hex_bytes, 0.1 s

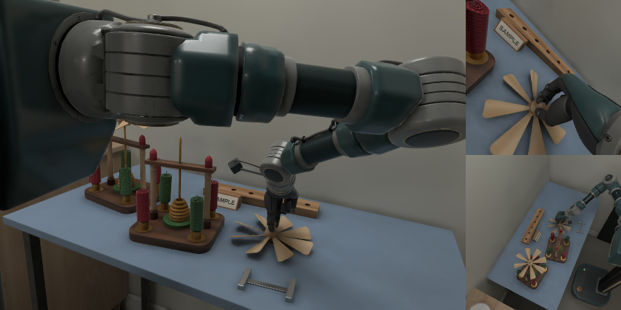R 123 401 778, 0 100 0, 25 0 97, 8, tips 15 32 124, 23 54 125, 6 56 125, -10 40 62, -21 39 56. Base. Camera 1248, 2 28 96, 100 -6 0

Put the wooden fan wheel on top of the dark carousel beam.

800800800800800800FFF8008008008008008008008008008017FF7EA7F48007F6800800800
